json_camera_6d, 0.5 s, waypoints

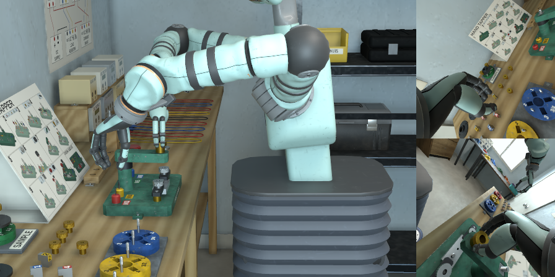R -122 7 1778, 0 97 25, -5 25 -97, 26, tips 13 18 104, 20 56 106, 5 57 105. L -189 50 1379, 1 97 26, 92 9 -39, 19, tips 13 -24 105, 20 -55 105, 5 -55 105. Base. Camera 617, -1 -97 -26
{"right": {"position": [-0.122, 0.007, 1.778], "rotation": [0.999, 0.009, -0.052, -0.053, 0.255, -0.966], "gripper": 0.026, "thumb": [0.013, 0.018, 0.104], "index": [0.020, 0.056, 0.106], "middle": [0.005, 0.057, 0.105]}, "left": {"position": [-0.189, 0.050, 1.379], "rotation": [0.399, -0.242, 0.884, 0.917, 0.090, -0.389], "gripper": 0.019, "thumb": [0.013, -0.024, 0.105], "index": [0.020, -0.055, 0.105], "middle": [0.005, -0.055, 0.105]}, "base": [0.000, 0.000, 0.000]}

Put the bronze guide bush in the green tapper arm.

{"right": {"position": [-0.121, 0.016, 1.782], "rotation": [0.999, 0.010, -0.052, -0.053, 0.255, -0.966], "gripper": 0.011, "thumb": [0.016, 0.040, 0.098], "index": [0.019, 0.043, 0.102], "middle": [0.005, 0.048, 0.102]}, "left": {"position": [-0.189, 0.050, 1.378], "rotation": [0.399, -0.241, 0.885, 0.917, 0.089, -0.389], "gripper": 0.019, "thumb": [0.012, -0.023, 0.104], "index": [0.020, -0.056, 0.105], "middle": [0.005, -0.055, 0.105]}, "base": [0.000, 0.000, 0.000]}
